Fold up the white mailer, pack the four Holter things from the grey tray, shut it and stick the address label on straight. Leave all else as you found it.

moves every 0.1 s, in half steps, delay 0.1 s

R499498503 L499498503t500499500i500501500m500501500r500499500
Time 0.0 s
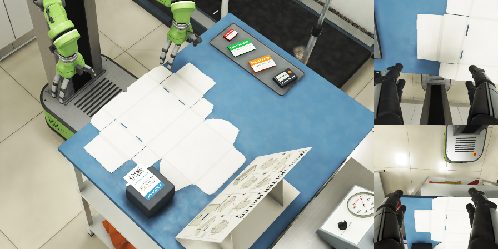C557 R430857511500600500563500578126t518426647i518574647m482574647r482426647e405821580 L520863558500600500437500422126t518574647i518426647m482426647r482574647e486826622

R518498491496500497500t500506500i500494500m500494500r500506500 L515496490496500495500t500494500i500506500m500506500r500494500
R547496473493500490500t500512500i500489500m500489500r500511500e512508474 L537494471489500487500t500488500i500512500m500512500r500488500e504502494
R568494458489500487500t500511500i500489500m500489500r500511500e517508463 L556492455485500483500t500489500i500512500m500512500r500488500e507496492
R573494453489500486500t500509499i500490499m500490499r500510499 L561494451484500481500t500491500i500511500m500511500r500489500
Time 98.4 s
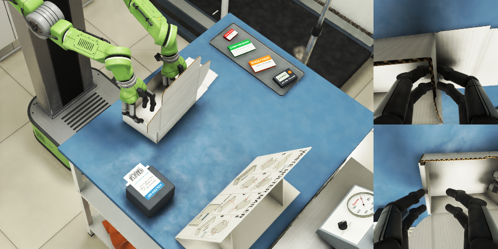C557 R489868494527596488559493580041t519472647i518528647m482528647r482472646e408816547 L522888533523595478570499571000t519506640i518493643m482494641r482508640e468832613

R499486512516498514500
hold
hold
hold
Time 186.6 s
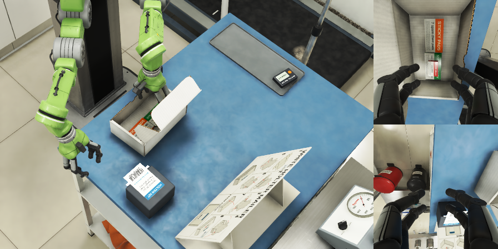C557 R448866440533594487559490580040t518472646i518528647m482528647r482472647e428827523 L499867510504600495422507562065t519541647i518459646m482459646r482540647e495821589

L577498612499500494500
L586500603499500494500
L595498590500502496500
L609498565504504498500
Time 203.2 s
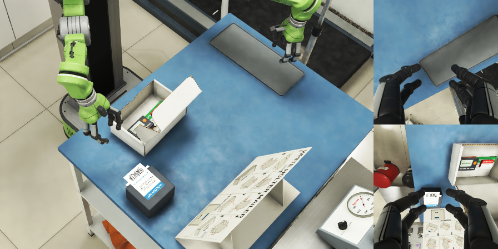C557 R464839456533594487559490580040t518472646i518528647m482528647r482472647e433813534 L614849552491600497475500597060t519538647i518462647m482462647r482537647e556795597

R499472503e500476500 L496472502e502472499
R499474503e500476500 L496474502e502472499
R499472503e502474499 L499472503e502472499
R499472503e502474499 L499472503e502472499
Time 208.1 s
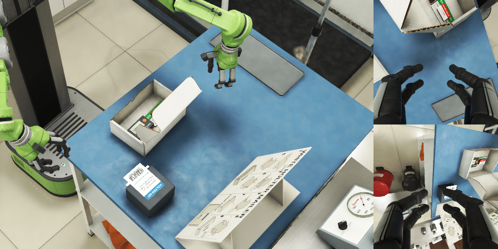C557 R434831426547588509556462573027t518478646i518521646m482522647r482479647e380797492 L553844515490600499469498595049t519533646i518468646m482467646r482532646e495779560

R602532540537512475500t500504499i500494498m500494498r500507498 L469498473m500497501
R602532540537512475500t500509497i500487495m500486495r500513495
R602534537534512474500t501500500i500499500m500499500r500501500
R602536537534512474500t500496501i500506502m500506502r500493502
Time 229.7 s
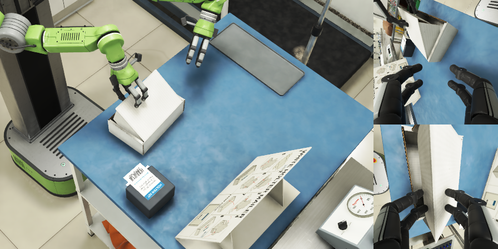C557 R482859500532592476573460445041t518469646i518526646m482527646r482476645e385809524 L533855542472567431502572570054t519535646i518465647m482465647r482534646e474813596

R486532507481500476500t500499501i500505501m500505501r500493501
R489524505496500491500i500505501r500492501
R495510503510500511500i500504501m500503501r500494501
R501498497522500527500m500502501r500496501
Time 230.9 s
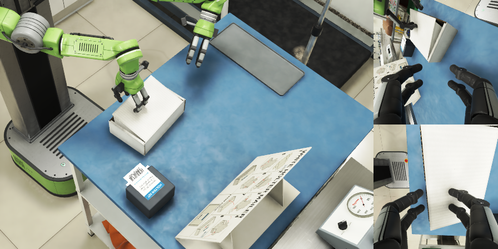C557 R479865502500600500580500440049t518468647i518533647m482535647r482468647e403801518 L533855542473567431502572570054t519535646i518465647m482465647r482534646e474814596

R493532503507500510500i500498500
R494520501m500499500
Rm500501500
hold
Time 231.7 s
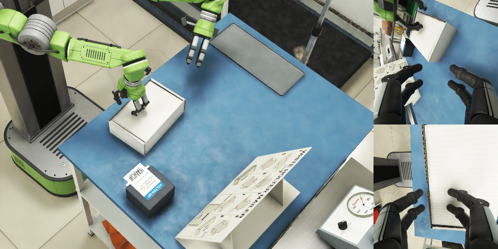C557 R478869503492599506580510441046t518469647i518531647m482531646r482469647e408800517 L534856542475570433506570571052t519534646i518466647m482465647r482534646e473814596

R497460426472504465500t500505500i500494500m500494500r500505500 L527502487523508438500t500495500i500506499m500506499r500495500
R496470404462504454500t500507498i500490497m500490497r500510497e420548510 L528502489523508438500t500495500i500506499m500506499r500495500e476514492
R499474396456504450500t500502500i500498500m500498500r500502500 L530504488523506438500t500495500i500506500m500505500
R499478394455504448500t500505499i500493498m500493498r500508498 L530506488522506436500t500495500m500504500r500495500
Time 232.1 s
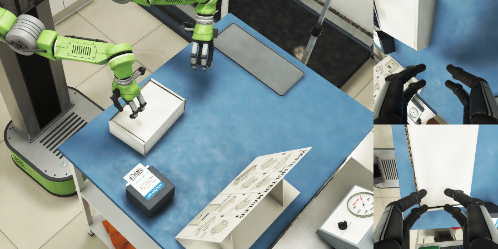C557 R479861489513599489578483439031t518476646i518523646m482523646r482477646e396804518 L542857539505584446537549579038t519527647i518473646m482472646r482528646e465819593

R500478395454504447500t500499501i500502501m500502501r500497501 L530506488522508436500t500495500i500504500m500504500r500496500
R497486402454504447500m500502501 L531506490522508436500t500495500i500505500m500505500r500496500
R490496411452504448500 L529506490522506440500t500495500i500505500r500496500
R481510425452506448500 L517506494514504460500t500495500i500505500m500504500r500496500
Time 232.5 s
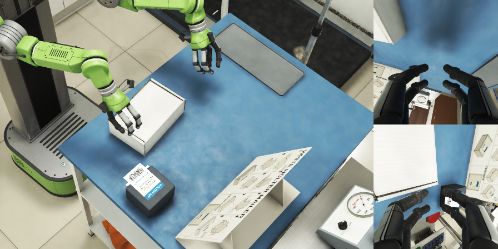C557 R480857468545581461562441449027t518478646i518521646m482521646r482479646e381814521 L549858537539582458555515582027t519521646i518478647m482477646r482523646e456824593

R474520437452506448500 Lt500495500i500505500m500504500r500496500
R472526447456504450500 L498500501t500495500i500505500m500504500r500496500
R476524456459502453500 Lt500495500i500505500m500504500r500496500
R484516472471500467500 Lt500495500i500505500m500504500r500496500
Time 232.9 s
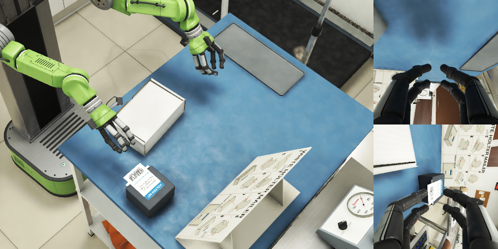C557 R477859453565546440534411469030t518477647i518523646m482523647r482477646e368823527 L552859537552577463558500581015t519515646i518484647m482482646r482518646e452827593

R492510488484500481500 Lt500495500i500505500m500504500r500496500
R497502495493500490500 Lt500495500i500505500m500504500r500496500
Lt500495500i500505500m500505500r500496500
Lt500495500i500506500m500505500r500495500
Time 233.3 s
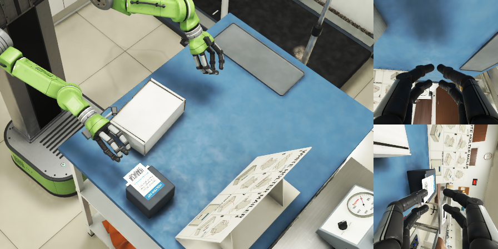C557 R475861449571527435519404482030t518477647i518523646m482523647r482477646e365829528 L552859537552577463558500581003t519509646i518490647m482486646r482514646e452827593

R496498502 Lm500505500r500495500
Lm500505500r500495500
Lm500505500r500495500
Li500504498m500501499r500499499
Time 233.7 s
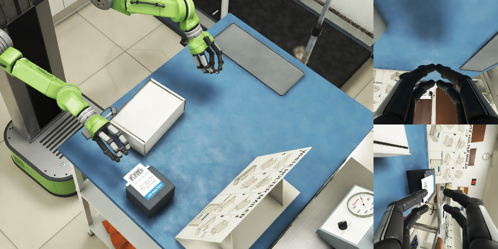C557 R475861449571526435519403482030t518477647i518523646m482523647r482477646e365829528 L552859537552577463558500581000t519506647i518493648m482492647r482508647e452827593

Lt500494498i500509497m500505498r500495498
L499500503
hold
hold
Lt500496498i500507497m500503499r500497499
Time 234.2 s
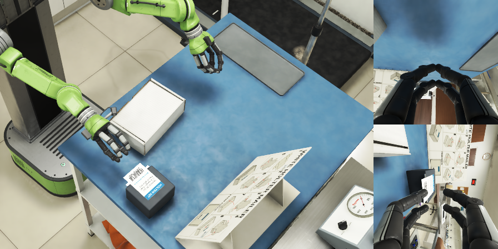C557 R475861449571526434519403482030t518477647i518523646m482523647r482477646e365829528 L552859537552577463558500581000t519506647i518494648m482494646r482507646e452827593

Li500506497
Lt500497498
Lm500504498r500496498
Lt500496498i500507497
R501510497
R505532491 Lt500496498i500506497m500504498
R509550487
R511554486
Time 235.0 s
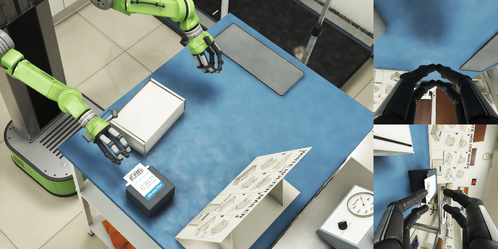C557 R476865447571526434519403482030t518477647i518523646m482523647r482477646e366830528 L552859537552577463558500581000t519506647i518494647m482494646r482507646e452827593

R510544488
R504528494 Lt500497498
R499514498 L498498501i500505497
hold
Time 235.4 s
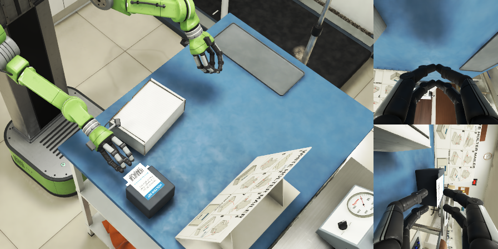C557 R478874445571526434519403482030t518477647i518523646m482523647r482477646e370834525 L552859537552577463558500581000t519506647i518494647m482494646r482507646e452827593

hold
Li500505498
hold
Lt500497498
Li500505498
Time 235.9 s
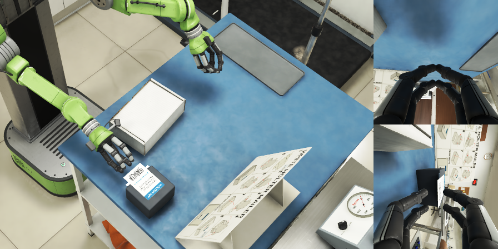C557 R477874445571526434519403482030t518477647i518523646m482523647r482477646e370834525 L552859537552577463558500581000t519506646i518493647m482494646r482507646e452827593

R504498498t500505500i500496500m500495500r500505500
R513498489 Lt500498499
R521498483498500501500t500505500i500496500m500495500
R522500481t500505500i500495500m500495500r500505500 Li500504498
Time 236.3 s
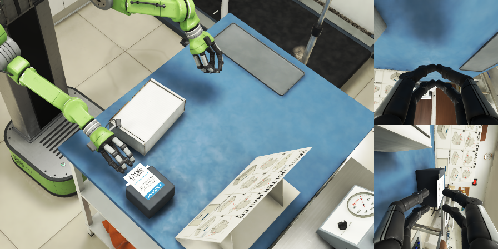C557 R479874444571526434519403482024t518481647i518520646m482520647r482480646e372834524 L552859537552577463558500581000t519506646i518494647m482494646r482507646e452827593

R520500481t500505500m500495500r500505500
R519500480t500505500i500495500m500495500r500505500 Lm500503498
R516498483t500505500i500495500m500494500r500505500
Rt500505500i500495500m500494500r500505500
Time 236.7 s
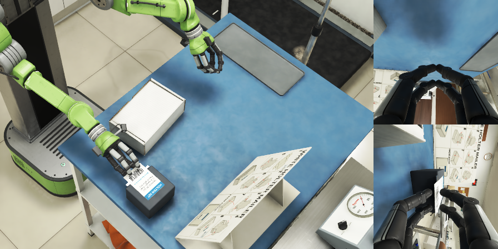C557 R484874440571526434519403483013t518487647i518516646m482514647r482485646e377834521 L553859537552577463558500581000t519507646i518494646m482494646r482507646e452827593

Rt500505500i500495500m500494500r500505500
Rt500505500i500495500m500494500r500505500
Rt500505500i500495500m500495500r500505500 Lr500497499
Ri500495500r500505500
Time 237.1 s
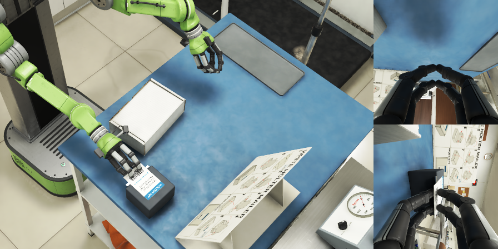C557 R485874439571526434519403483001t518493647i518510647m482508647r482491647e378834520 L552859537552577463558500581000t519507646i518494646m482493646r482506646e452827593

Rt500502499i500497499m500495498r500503499
Rt500506496i500491495m500488494r500509495
Rt500511494i500485492m500482490r500515492
Rt500511494i500485492m500482490r500516491
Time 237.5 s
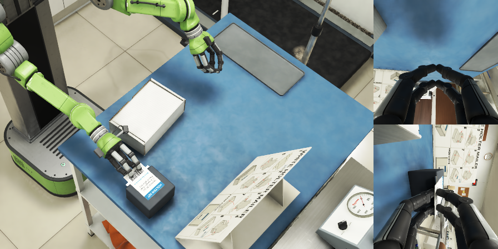C557 R485874439571526434519403483000t518494647i518508647m482507647r482493647e378834520 L552859537552577463558500581000t519507646i518494646m482493646r482506646e452827593

Rr500515492
R492496506503500501500 Lm500504499
R481490516504500505500m500483492r500514493
R471480527505500506500
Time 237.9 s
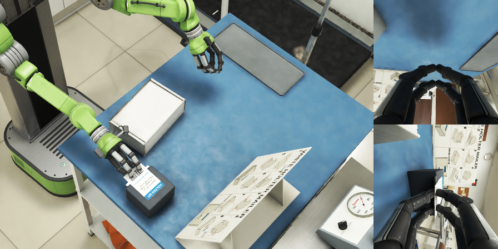C557 R485873439571526434519403483000t518495646i518507646m482506646r482494646e378834520 L552859537552577463558500581000t519507646i518494646m482493646r482506646e452827593

R467466534507500505500
R465454533507500505500
R465450533505500506500
R466448530504500505500
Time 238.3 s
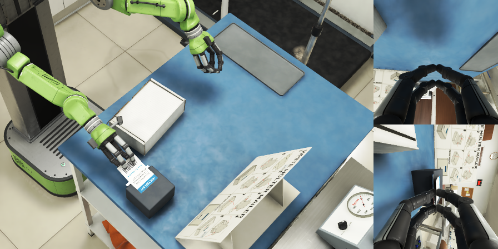C557 R478868445570532436524405478000t518496645i518507646m482505647r482494645e371828525 L552859537552577462558500581000t519507646i518494646m482494646r482507646e452827593

R467446529504500505500
R474450524504500505500
R483466515
R492482506 Li500503498
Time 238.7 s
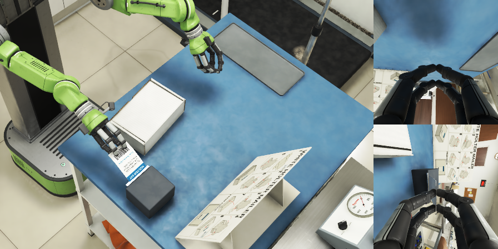C557 R472858451568537437528407475000t518496645i518507646m482505647r482494645e363822529 L552859537552577463558500581000t519507646i518494646m482494646r482507646e452827593

R496494502
hold
Lt500498499
hold
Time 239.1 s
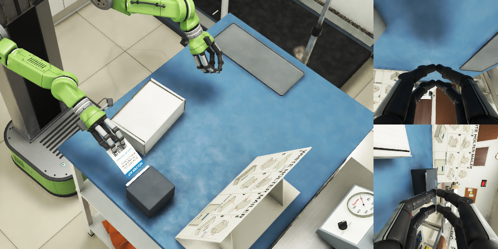C557 R471856452568538437528407475000t518496645i518507646m482505647r482494645e362821530 L552859537552577463558500581000t519506646i518493646m482494646r482507646e452827593

Rt500509496i500485493m500483491
hold
R503496521 L491498495499492507500
R519488562501496502500 L475496481497478521500
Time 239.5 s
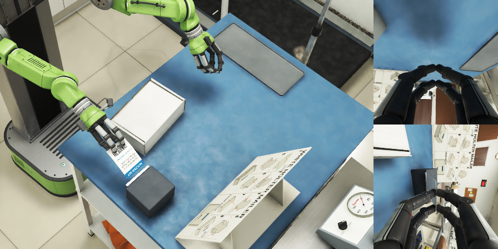C557 R471856452568538437528407475000t518496646i518507646m482505647r482494645e362821530 L552859537552577463558500581000t519506646i518493646m482494646r482507646e452827593

R532482598501492502500 L464494466496468533500
R536480611501490502500r500513495 L457496463494464538500
R534484612503490501500 L457496463495464540500
R536486611503490501500 L457496463493464541500
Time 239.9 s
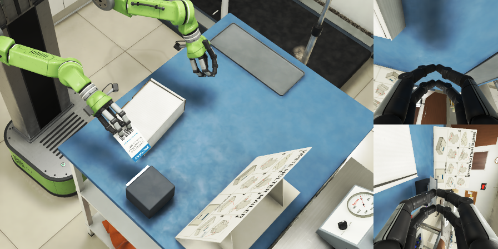C557 R476853468570539440530408476000t518496646i518507646m482505647r482494645e359822529 L546859531543585469540513591000t519506646i518493646m482494646r482507646e455824589

R537492609503492501500 L460494464493464541500
R536504607501492502500e522500485 L460496464493462541500
R529516592502492504500 L460496464493462541500e528474471
R516530561504494505500 L458496465493464541500e526478472
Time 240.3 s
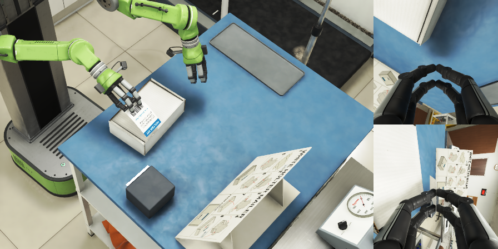C557 R484852490573540444532408476000t518496646i518507646m482505647r482494646e361823525 L537859524525593474510524597000t519506646i518493646m482494646r482507646e460818583

R504540531504496505500 L458498465493464541500i500504499e527480473
R496538515 L457494463493464541500
R489538510 L458498465493462541500
R485530510 L458496465493462541500
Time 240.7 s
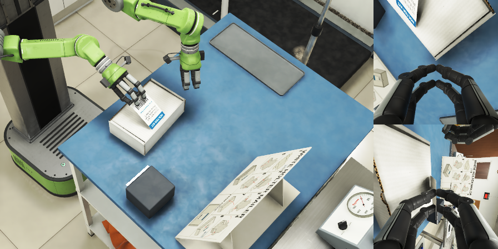C557 R486859499573543447535410476000t518496646i518507646m482505647r482494646e363824524 L529858516505596473477527594000t519506646i518493646m482494646r482507646e465813578

R486522509 L459496466495464540500
L459498466492464539500
L457498467492462539500
L457498466493462541500
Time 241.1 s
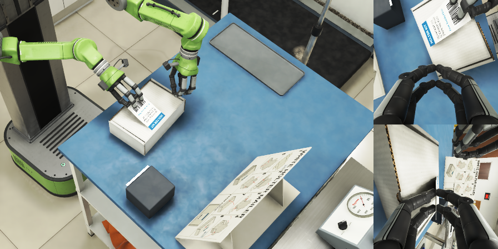C557 R484864500573543447535410475000t518496646i518507646m482505647r482494646e362825524 L520858509485594468447520582000t519507646i518494646m482494646r482507646e468808575

L459498466492464539500
L463500469493466537500
L468500475494474529500
L480496485495484518500
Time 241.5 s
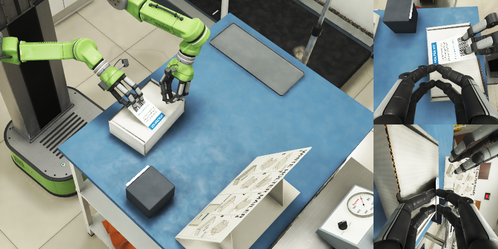C557 R484864500573543447535410475000t518496646i518507646m482505647r482494646e362825524 L512858501470586458424505565000t519507646i518494646m482494646r482507646e469807575

L488498494497492508500
hold
R498500501499500498500
L498498501500500500500
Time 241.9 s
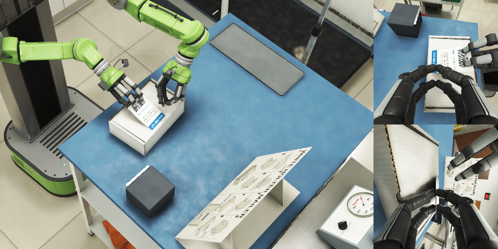C557 R484864500573543447535410475000t518496646i518507646m482505647r482494646e362825524 L509858499467582454419500558000t519507646i518494646m482494646r482507646e468807575

hold
hold
hold
Ri500485492m500482490r500513494 L481506483
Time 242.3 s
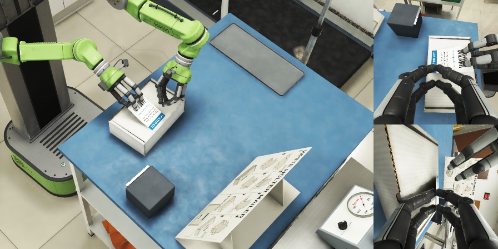C557 R484864500574542447534409476000t518496646i518507646m482505647r482494646e362825524 L509858499467582454419500558000t519507646i518494646m482494646r482507646e468807575

L463514465
L453518454
L457518457
R498498501 L465524464
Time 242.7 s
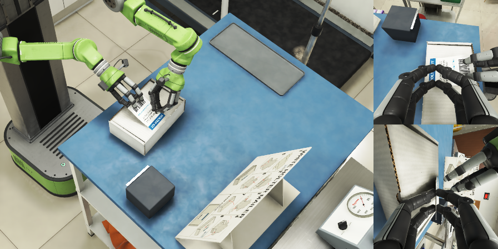C557 R484864500574542447534409476000t518496646i518507646m482505646r482494646e362825524 L502861492466582454419499558000t519507646i518494646m482494646r482507646e466808573

L474528475
L485530487498500501500
L494528496
L498528501
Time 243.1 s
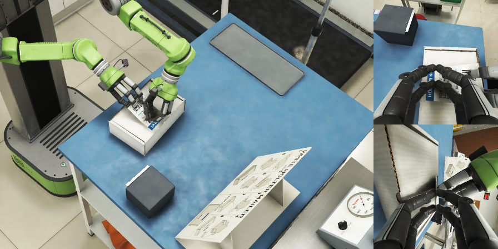C557 R484864500574542447534409476000t518496646i518507646m482505646r482494646e362825524 L498867487466582454419499559000t519507646i518494646m482494646r482507646e464809570

L498524501499500498500
L497522504
hold
L497522504
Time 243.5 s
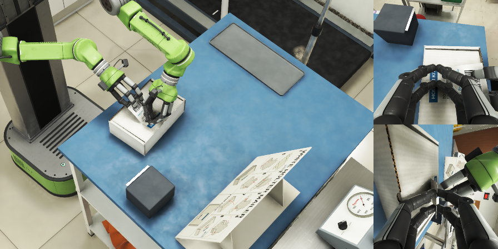C557 R484864501574542447534409476000t518495646i518507646m482505647r482494646e362825524 L498868486467582453419501558000t519507646i518494646m482495645r482508645e465810570

hold
Rt501500500i500503500m500503500r500501500
Rt501500500r500501500
Rt500501500m500503500r500501500
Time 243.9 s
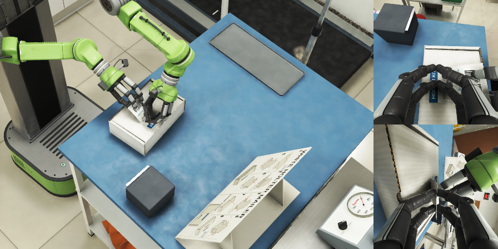C557 R484864500574542447534409476000t519495646i518508646m482507647r482494646e362825524 L498868486467582453419501558000t519507646i518494646m482495645r482508645e465810570

Ri500503500m500503500r500501500
hold
Ri500503499m500503499 Lm500501499
R500500500t500501499i500503499m500503499
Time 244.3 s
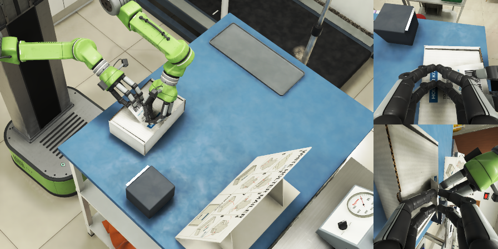C557 R483864501574542447534409476001t519494647i518511646m482510647r482494647e362825524 L498868486467582453419501558000t519507646i518494646m482495645r482508645e465810570

hold
Lm500502500
hold
hold
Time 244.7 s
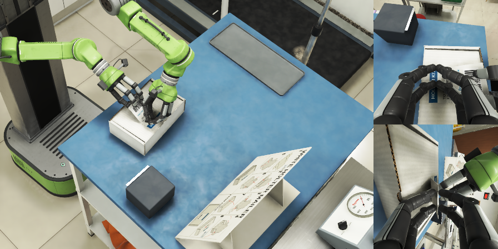C557 R483864501574542447534409476004t519494647i518514645m482513646r482494647e362825524 L498868486467582453419501558000t519507646i518494646m482495645r482508645e465810570

R498500501i500505501m500505501
R495500503
R494500505
R494500505i500504500m500505500
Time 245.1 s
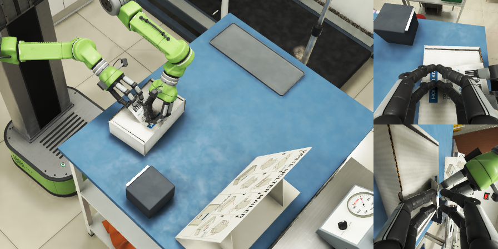C557 R483864501574542447534409476008t519493647i518517646m482516646r482493647e362825524 L498868486467582453419501558000t519507646i518494646m482495645r482508645e465810570

R492500506i500504500m500505500
R492498506i500504500m500505500r500503498
R490498507
R491498509
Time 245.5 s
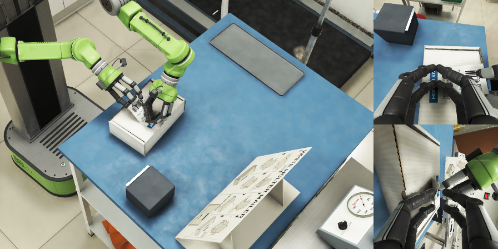C557 R482864502574542447534409476013t519492647i518522646m482522647r482491648e361825524 L498868486467582453419500558000t519507646i518494646m482495645r482508645e465810570

R489498510
R489496510
R487496511
R487496511
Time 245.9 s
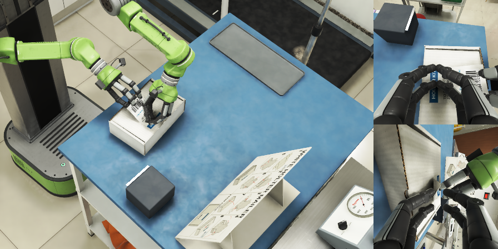C557 R481865502574542447534409476015t519492648i518522646m482523647r482489648e360825524 L498868486467582453419500558000t519507646i518494646m482496645r482509645e465810570

R486496511
R484496512
R474496515
R468494511
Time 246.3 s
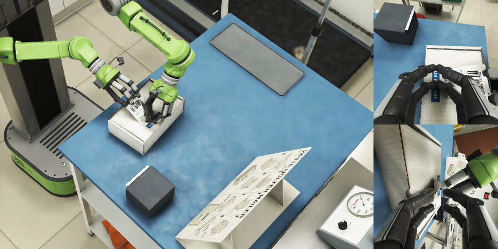C557 R479865503574542447534409476014t519493647i518522646m482523647r482490648e359825523 L498868486467582453419500558000t519507646i518494646m482496645r482508645e465810570

R458488491i500505500m500506501 Lr500496500
R458484474500502500500m500505501 Lm500501500
R473490473i500506501m500505500 Lm500501500
Ri500505501m500504500 Lm500501500r500498500
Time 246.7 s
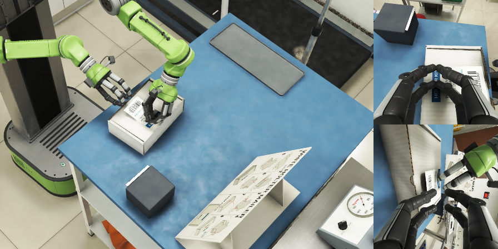C557 R471862501574542447534409475015t519495646i518526646m482527647r482495646e352823522 L498868486467582453419501558000t519507646i518494646m482495645r482507645e465810570

R503500496i500504501m500504499
hold
Lm500500501
Lm500500501r500498500
R504502498 Lm500499500r500499500
